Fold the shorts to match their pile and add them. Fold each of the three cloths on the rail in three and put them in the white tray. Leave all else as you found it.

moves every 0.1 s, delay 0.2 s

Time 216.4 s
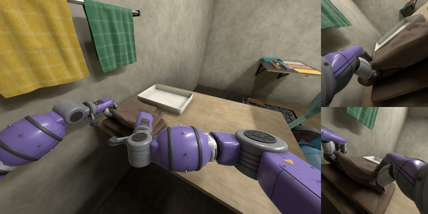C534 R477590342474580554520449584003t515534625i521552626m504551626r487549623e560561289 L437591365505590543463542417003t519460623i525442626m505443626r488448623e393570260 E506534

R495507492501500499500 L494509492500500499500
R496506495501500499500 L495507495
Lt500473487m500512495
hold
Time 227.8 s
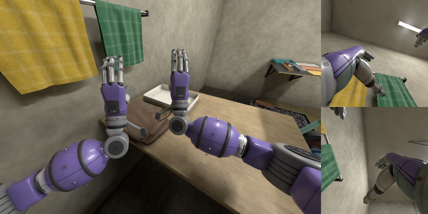C534 R514528359495466594502406466096t515488623i521606624m504606625r488607622e580566280 L470530339496466594498594534096t515512623i521394624m504394625r488393621e408582267 E506534

B498484571
B498484574
B498483577
B498484576
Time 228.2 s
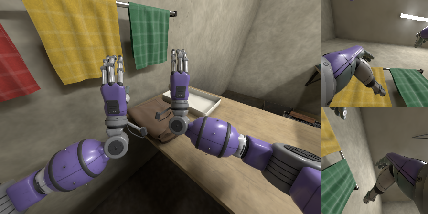C534 R514528359496466594502406466096t515488623i521606624m504606625r488607622e580566280 L470530339496466594498594534096t515512623i521394624m504394625r488393621e408582269 E506534

B498484574
B498485567
B498487558
B498490548
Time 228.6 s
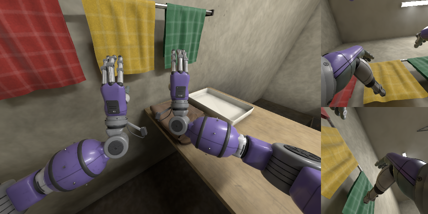C534 R514528359496466594502406466096t515488623i521606624m504606625r488607622e580566280 L470530339496466594498594534096t515512623i521394624m504394625r488393621e408582268 E506534

B499493536
B499495523
hold
hold
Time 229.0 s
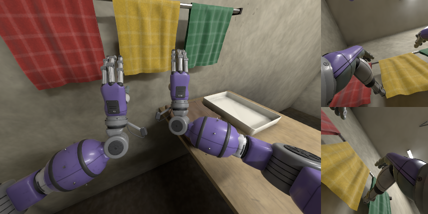C534 R514528359496466594502406466096t515488623i521606624m504606625r488607622e579566281 L470530339496466594498594534096t515512623i521394624m504394625r488393621e407582267 E506534

hold
hold
hold
hold
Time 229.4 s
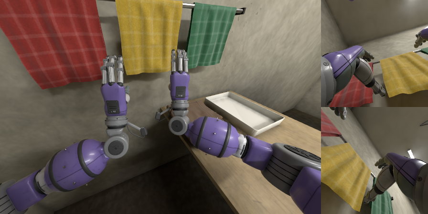C534 R514528359495466594502406466096t515488623i521606624m504606625r488607622e579566282 L470530339496466594498594534096t515512623i521394624m504394625r488393621e407582266 E506534

hold
E499494
E494474
E487445
E481422
E479417
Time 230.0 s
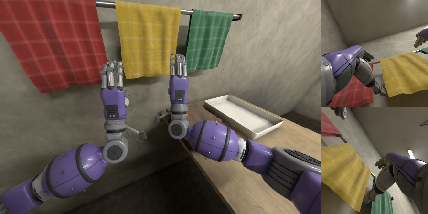C531 R512529359494466594502406466096t515488623i521606624m504606625r488607622e578567282 L469531339494466594498594534096t515512623i521394624m504394625r488393621e407584264 E505531

E484436
hold
hold
hold
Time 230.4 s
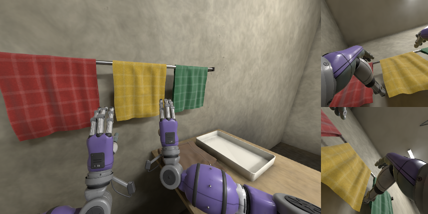C513 R502536359487466593505406466096t515488623i521606624m504606625r488607622e574574287 L460538335487466593495594534096t515512623i521394624m504394625r488393621e404591256 E500513

hold
hold
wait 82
R499502504t500507502i500497501m500496500r500496500 L500501504t500494502i500503501m500504500r500504500
R498504509i500496501m500495500r500495500 L500502509i500505501m500505500r500506500
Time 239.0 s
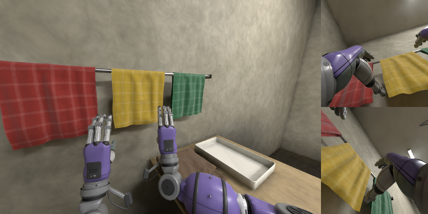C511 R501537359486466593505406466096t515488623i521606624m504606625r488607622e573575288 L460539335487466593495594534096t515512623i521394624m504394625r488393621e404591255 E500512

R498505515i500496501m500495500 L500502515m500505500
R497506519t500503501m501500500r500497500 L499502518t500497501m501500500r500503500
R497507522t500508501i500496501m500499500 L499503521t500491501i500504501m500501500
R496507523t500501500i500499500 L498503522t500499500i500502500m500501500
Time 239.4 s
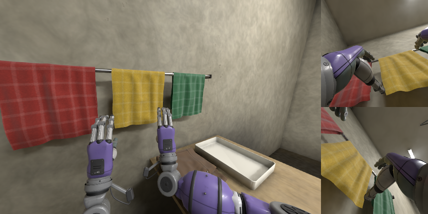C511 R501538363486465593505406466092t515494625i521601625m504601625r488602622e571575288 L460540340487466593495594534092t515506625i521400625m504399625r488399621e405592257 E500512

R496505523500501500500t500505501i500496501m500497500 L498502522500501500500t500494501i500505501m500503500
R496503523t500495499i500500499m500498500 L498502523t500505499i500499500
R497501523 L498501523
R497501524499500499500t500496499i500502499 L498500524
